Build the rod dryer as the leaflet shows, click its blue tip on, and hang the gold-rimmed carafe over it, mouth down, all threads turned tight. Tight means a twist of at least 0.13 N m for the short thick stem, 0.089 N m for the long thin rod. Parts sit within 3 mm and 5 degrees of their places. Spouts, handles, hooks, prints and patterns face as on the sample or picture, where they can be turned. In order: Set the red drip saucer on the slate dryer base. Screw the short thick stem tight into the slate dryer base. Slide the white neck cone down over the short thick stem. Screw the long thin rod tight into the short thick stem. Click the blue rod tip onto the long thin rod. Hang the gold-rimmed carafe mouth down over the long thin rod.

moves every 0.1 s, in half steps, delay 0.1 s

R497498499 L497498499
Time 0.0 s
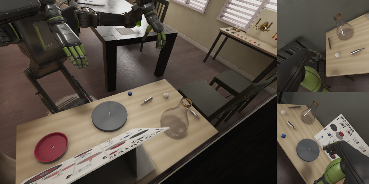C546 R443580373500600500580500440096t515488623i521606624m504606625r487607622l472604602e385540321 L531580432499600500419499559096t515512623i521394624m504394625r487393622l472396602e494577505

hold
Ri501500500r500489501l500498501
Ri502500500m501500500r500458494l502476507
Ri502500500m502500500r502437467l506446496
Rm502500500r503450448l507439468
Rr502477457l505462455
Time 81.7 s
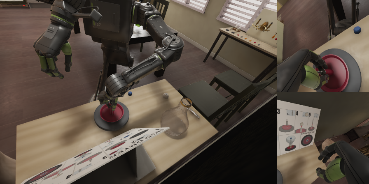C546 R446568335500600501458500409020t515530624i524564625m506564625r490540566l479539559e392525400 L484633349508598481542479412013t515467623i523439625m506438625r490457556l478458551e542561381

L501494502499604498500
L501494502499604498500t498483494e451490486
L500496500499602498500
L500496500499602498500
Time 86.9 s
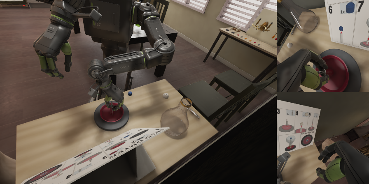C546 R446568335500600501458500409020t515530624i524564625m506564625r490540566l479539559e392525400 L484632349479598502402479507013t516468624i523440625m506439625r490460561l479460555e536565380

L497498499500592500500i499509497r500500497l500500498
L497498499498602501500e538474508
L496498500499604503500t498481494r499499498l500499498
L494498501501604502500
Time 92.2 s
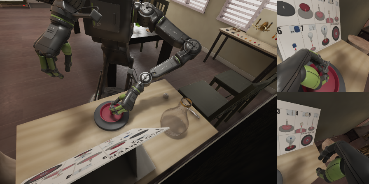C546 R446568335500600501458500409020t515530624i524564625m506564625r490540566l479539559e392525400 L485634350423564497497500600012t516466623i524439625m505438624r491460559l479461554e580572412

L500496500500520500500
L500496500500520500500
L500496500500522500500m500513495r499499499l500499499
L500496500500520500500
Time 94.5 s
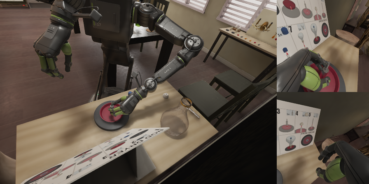C546 R446568335500600501458500409020t515530624i524564625m506564625r490540566l479539559e392525400 L485634350425564516520500598025t515473624i524433625m506433625r490459562l478461556e578566406

R498478512500490500500 L498468501r500500502
R499458518500480500500 L499440503
R498444525500472500500 L505418507497504499500r500500502l501500502
R496436532499466498500 L514418512494510496500t500508500i500492500m500492500r500501501
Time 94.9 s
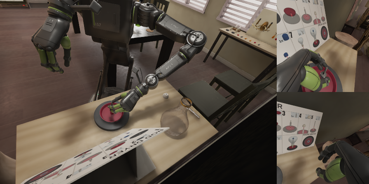C546 R446561338499600501470500405020t515530624i524564625m506564625r490540566l479539559e388522402 L486623350425564516521501598026t515474624i524433625m506433625r490459564l478461558e579556406

R488442538499462498500 L525448518489520494500t500517500i500483500m500483500r500501501
R480454544500462500500 L534482523485530491500r500501501l500500501
R471472549502464499500 L540500522483532492500t500510500i500491500e515494520
R463486555502464499500 L541500524483532492500e516504522
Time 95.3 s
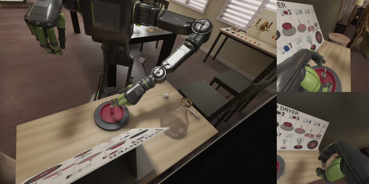C546 R443551347500600500498500400020t515530624i524564625m506564625r490540566l479539559e377520408 L493617354432570522539509592058t515489624i524416625m506416625r490460566l479461559e582547410

R460500559500462500500 L542502526483532492500e517508523
R462512558500462500500 L540500526483534492500e517512523
R470526552502462499500 L541500524483534492500e517514523
R480538545502464499500 L541500524483532492500e512510519
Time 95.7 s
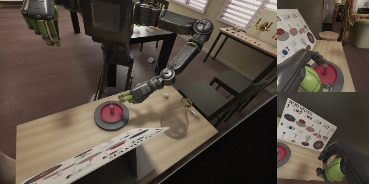C546 R435554359500600500526500404020t515530624i524564625m506564625r490540566l479539559e362525415 L503618359443577529561516578060t515491624i524416625m506416625r490460566l479461559e586550416

R490554537502464499500 L541502524482532495500
R496560532502464499500 L541502524482532495500
R500554526500470500500 L539502525484532494500
R500542520500478500500 L540504526484532494500
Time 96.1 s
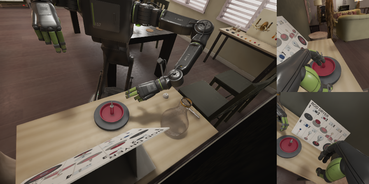C546 R434566365499600500550500413020t515530624i524564625m506564625r490540566l479539559e354534418 L513619364455584531578521559060t515491624i524416625m506416625r490460566l479461559e588551419

R498522512500488500500 L538504527484534494500
L540504526484534494500
L540506526484534494500
L539508525485534496500
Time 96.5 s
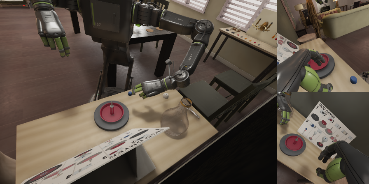C546 R434569366499600500555500416020t515530624i524564625m506564625r490540566l479539559e353537419 L522621370466589530591523534060t515491624i524416625m506416625r490460566l479461559e589551421

L537508525485534496500
L540506526485532496500
L540506526485534496500
L540506526485534496500
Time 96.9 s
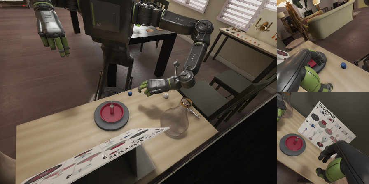C546 R434569366499600500554500416020t515530624i524564625m506564625r490540566l479539559e353537419 L530623375475593528597522511060t515491624i524416625m506416625r490460566l479461559e590551423

L540508526487534495500
L540510526487534495500
L538510527486534497500
L538510527486534497500
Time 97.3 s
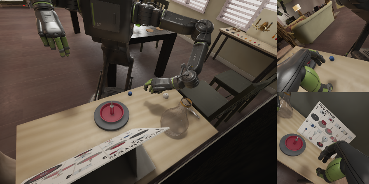C546 R434569366499600500554500416020t515530624i524564625m506564625r490540566l479539559e353536419 L541626381486597522596519480060t515491624i524416625m506416625r490460566l479461559e591552425

L540510526488534497500
L540512526488534497500
L537512525488534497500
L538512527488536497500
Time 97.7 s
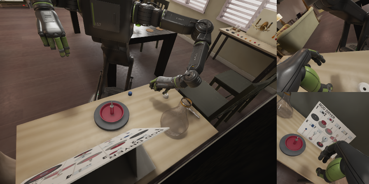C546 R434569366499600500554500416020t515530624i524564625m506564625r490540566l479539559e353536419 L549628385492598516590514458060t515491624i524416625m506416625r490460566l479461559e592552427

L540512526488536497500
L540514526488534497500
L540514526488534497500
L538512527488534498500
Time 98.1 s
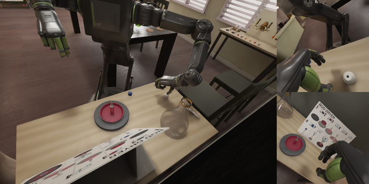C546 R434569366499600500554500416020t515530624i524564625m506564625r490540566l479539559e353537419 L559632391498600507573506432060t515491624i524416625m506416625r490460566l479461559e593553431

L537512525490534498500
L536518524490532498500
L525534518493522499500
L511544510497512497500
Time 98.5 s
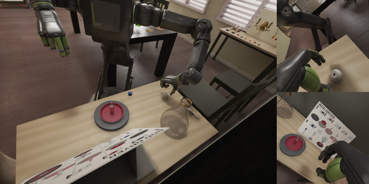C546 R434569366499600500554500416020t515530624i524564625m506564625r490540566l479539559e353537419 L567637395500600501556501417060t515491624i524416625m506416625r490460566l479461559e594554434

L502530504
hold
hold
L499496503
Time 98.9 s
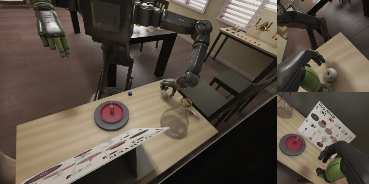C546 R434569366499600500554500416020t515530624i524564625m506564625r490540566l479539559e353537419 L567642396501600500555500416060t515491624i524416625m506416625r490460566l479461559e594554432

hold
R499498503 Lt500497500i500501500m500501500
L501502502t500492500i500503500m500503500r500500499l500500499
L503506503t500498500i500501500m500501500r499500500l501500500
L504508505t500501500i500501500m500501500
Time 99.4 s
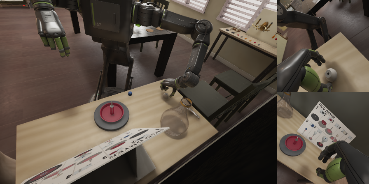C546 R434569366499600500554500416020t515530624i524564625m506564625r490540566l479539559e353537419 L567642396501600500555500416054t515486624i524418625m506418625r490460566l479461559e593554432

L502508506r500500501l500500501
L502508504
L502508504
L501508502
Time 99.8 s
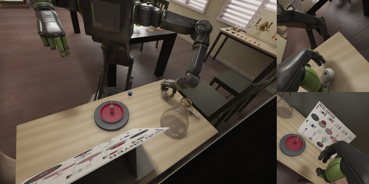C546 R434569366499600500554500416020t515530624i524564625m506564625r490540566l479539559e353537419 L568644396501600500555500416056t515489624i524418625m506418625r490460566l478461560e593554432

L501508502
L499508503
L499508503
L498508501
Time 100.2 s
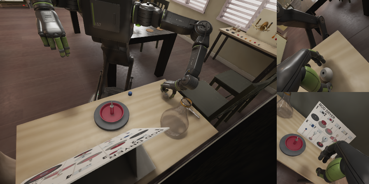C546 R434569366499600500554500416020t515530624i524564625m506564625r490540566l479539559e353537419 L569647396501600500555500416056t515489624i524418625m506418625r490460566l478461560e593555430

L498510501
L498510501
L499508503
L499508503
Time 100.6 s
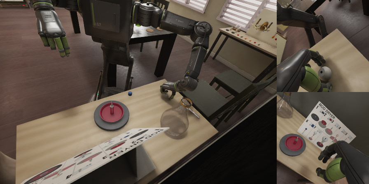C546 R434569366499600500554500416020t515530624i524564625m506564625r490540566l479539559e353537419 L569649396501600500555500416056t515489624i524418625m506418625r490460566l478461560e592555429

L499496503
hold
hold
hold
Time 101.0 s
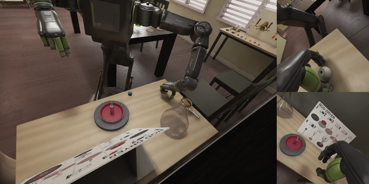C546 R434569366499600500554500416020t515530624i524564625m506564625r490540566l479539559e353537419 L569649396501600500555500416056t515489624i524418625m506418625r490460566l478461560e592555429

hold
hold
Lt500494500i500505500m500505500
hold
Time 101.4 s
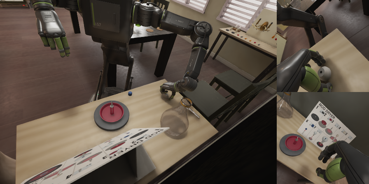C546 R434569366499600500554500416020t515530624i524564625m506564625r490540566l479539559e353537419 L569649396501600500555500416056t515489624i524418625m506418625r490460566l478461560e592555429

Li500505500m500505500
Lt500496500i500505500m500505500
Lt500496500i500505500m500505500
Li500505500m500505500
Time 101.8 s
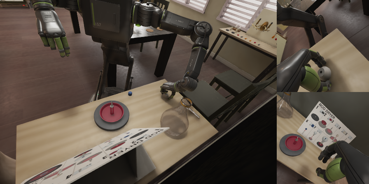C546 R434569366499600500554500416020t515530624i524564625m506564625r490540566l479539559e353537419 L569649396501600500555500416044t515483624i524424625m506424625r490460566l478461560e592555429

Lt500496500i500505500m500505500
Li500505500m500505500
Lt500501500i500505500m500501500
Li500505500
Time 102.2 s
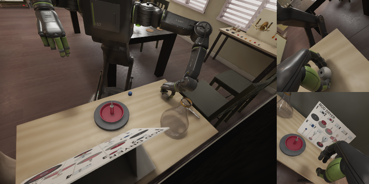C546 R434569366499600500554500416020t515530624i524564625m506564625r490540566l479539559e353537419 L569649396501600500555500416035t515480624i524431625m506430626r490460566l478461560e592555429

Lt500498500i499500500m500502500
Lt500491499i500501499m500504499r500500499l501500499
Lt501486498i499503499m500506498r500500497l501500497
Lt501490498m500505498
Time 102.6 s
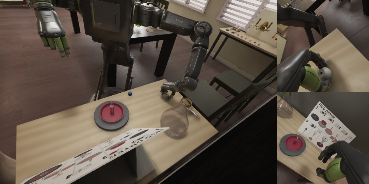C546 R434569366499600500554500416020t515530624i524564625m506564625r490540566l479539559e353537419 L569649396501600500555500416034t515480624i524432625m506430626r490460566l479461559e592555429

Lt501490498m500506498r500500497l501500497
Li500505499r500500497l501500497
Lr500500497
Lr500500497l500500498
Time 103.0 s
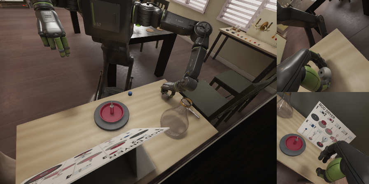C546 R434569366499600500554500416020t515530624i524564625m506564625r490540566l479539559e353537419 L569649396501600500555500416033t515479624i524432625m506430625r490460562l479461555e592555429

Lt500490498r500500497l500500498
L499492503t500489498m499507498l500500498
L494468501r500499498l500499498
L484444494500498500500i499505499r500499498
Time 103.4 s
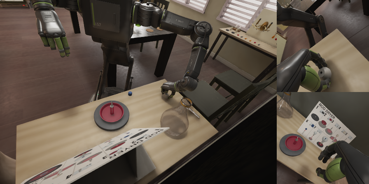C546 R434569366499600500554500416020t515530624i524564625m506564625r490540566l479539559e353537419 L568647396501600500555500416032t515479624i524433625m506430625r490460558l479461553e593555431

L456438478500494500500t501488498m500507498
L428446464500492500500r499499499l500499499
L410452454500490500500
L408454453500488500500r500499499l500499499
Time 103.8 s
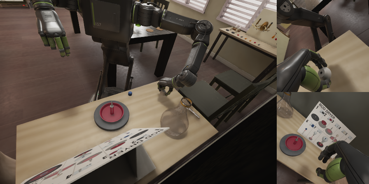C546 R434569366499600500554500416020t515530624i524564625m506564625r490540566l479539559e353537419 L555635389501600500559500420032t515479624i524433625m506431625r490459557l478459551e591553427

L408456453500488500500t500487498r500498499
L410460454500490500500i499506499e470486441
L410462452500490500500e462486438
L407462451498488501500e458486438
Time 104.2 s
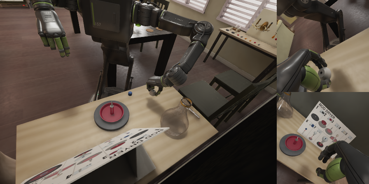C546 R434569366499600500554500416020t515530624i524564625m506564625r490540566l479539559e353536419 L535627377501600500566500425032t515479624i524433626m506430625r490457556l478459551e585551414

L406464453498488501500e453484437
L408466453500488500500e450488439
L407468451500490500500e443492438
L405472452498490501500e440494441
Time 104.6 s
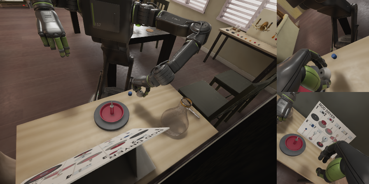C546 R434569366499600500554500416020t515530624i524564625m506564625r490540566l479539559e353536419 L515620366501600501572500431032t515479624i524433626m506431625r490457556l478459551e574548400

L404472450498488501500e434492443
L404476450498488501500e429492446
L405476452498490501500
L413480455498490501500
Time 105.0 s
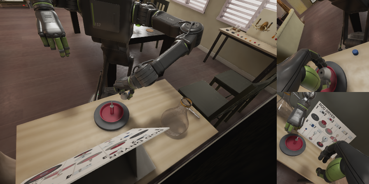C546 R434569366499600500554500416020t515530624i524564625m506564625r490540566l479539559e353537419 L497616356501600500577500436032t515479624i524433626m506431625r490457556l478459551e563547391

L436496469500492500500
L462510482
L484510494498498501500
hold
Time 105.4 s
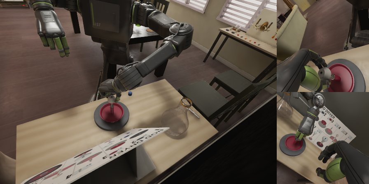C546 R434569366499600500554500416020t515530624i524564625m506564625r490540566l479539559e353536419 L484616350501600501580500440032t515479624i524433626m506430625r490457556l478459551e551547384

hold
L501498502
hold
L500504504
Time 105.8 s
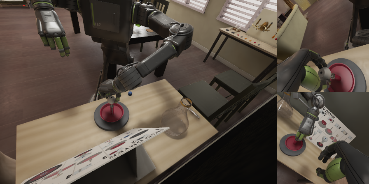C546 R434569366499600500554500416020t515530624i524564625m506564625r490540566l479539559e353536419 L484616349500600500580500440032t515479624i524433626m506430625r490457556l478459551e551548384

L501508508
hold
L502500504t502487497
hold
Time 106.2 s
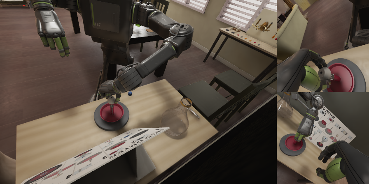C546 R434569366499600500554500416020t515530624i524564625m506564625r490540566l479539559e353536419 L484617350500600500580500440032t515479624i524433626m506431625r490457556l478459551e551548384

hold
hold
hold
L501500502
hold
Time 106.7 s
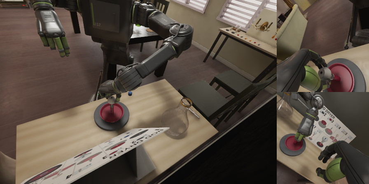C546 R434569366499600500554500416020t515530624i524564625m506564625r490540566l479539559e353536419 L484617350500600500580500440032t516479624i524433626m506431625r490457556l478459551e551548384

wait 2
L502500504
L500502504
L500504504
L500506504
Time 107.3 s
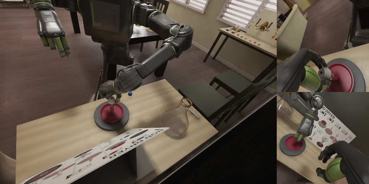C546 R434569366499600500554500416020t515530624i524564625m506564625r490540566l479539559e353536419 L485618350500600500580500440032t516479624i524433626m506431625r490457556l478459551e551549384

L501506502
L501506502
L499506503t500487498i499506498
L499506503
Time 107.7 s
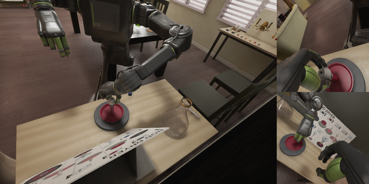C546 R434569366499600500554500416020t515530624i524564625m506564625r490540566l479539559e353536419 L485620350501600500580500440032t515479624i524433626m506431625r490457556l478459551e551550384

L501506502
L501506502
L499506503
L499506503
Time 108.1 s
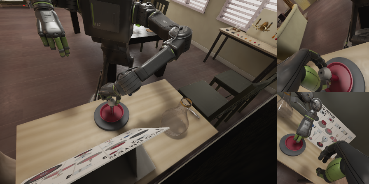C546 R434569366499600500554500416020t515530624i524564625m506564625r490540566l479539559e353536419 L485622350501600500580500440032t515479625i523433625m506431625r490457556l478459551e551551384

L501506502
L502506504
L500506504
L499506503
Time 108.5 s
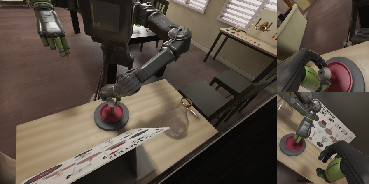C546 R434569366499600500554500416020t515530624i524564625m506564625r490540566l479539559e353536419 L485624351501600500580500440032t514479624i523433625m506431625r490457556l478459551e551551384

L501506502
L501506502
L501506502
L499506503
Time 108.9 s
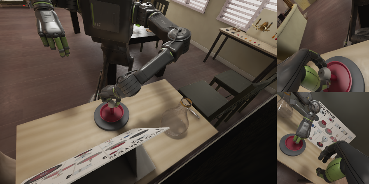C546 R434569366499600500554500416020t515530624i524564625m506564625r490540566l479539559e353536419 L485625351501600500580500440032t514479624i523433625m506431625r490457556l478459551e550552384

L499506503
L501506502
L501506502
L499506503
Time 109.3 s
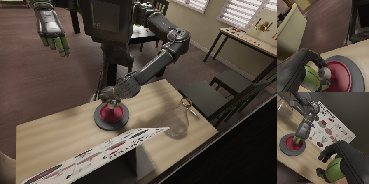C546 R434569366499600500554500416020t515530624i524564625m506564625r490540566l479539559e353536419 L485627350501600500580500440032t514479624i523433625m506431625r490457556l478459551e550553384

L499504503
L501498502
hold
hold
hold
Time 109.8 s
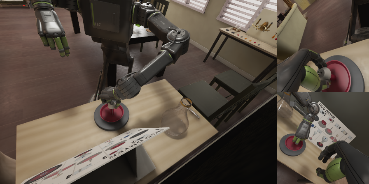C546 R434569366499600500554500416020t515530624i524564625m506564625r490540566l479539559e353536419 L485628350501600500580500440032t514479625i523433625m506431625r490457556l478459551e550554384

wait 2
Lt501492499i500503500m500504499
Lt500499500i500501500m500501500
Lt500502500i500498500m500498500
Lt500504500i500496500m500496500
Lt500507500i500490500m500491500r500501501l500501501
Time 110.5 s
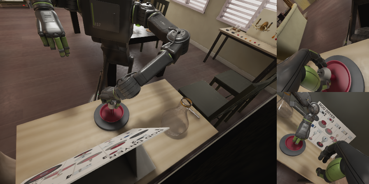C546 R434569366499600500554500416020t515530624i524564625m506564625r490540566l479539559e353536419 L485627350501600500580500440036t514481625i524432625m506429626r490457556l478459551e550554384

Li500490500m500491500r500502504l501502503
Lt501503500m500495500r500501504l500502505
L499496503r500501507
Ll500500502
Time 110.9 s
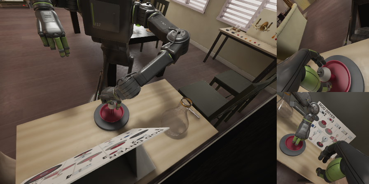C546 R434569366499600500554500416020t515530624i524564625m506564625r490540566l479539559e353536419 L485628350501600500580500440051t515487625i524421625m506420626r490459560l478461555e550554384

Lt500499500r500501505l500499503
Lr500500502
Ll501500502
Lr500500501
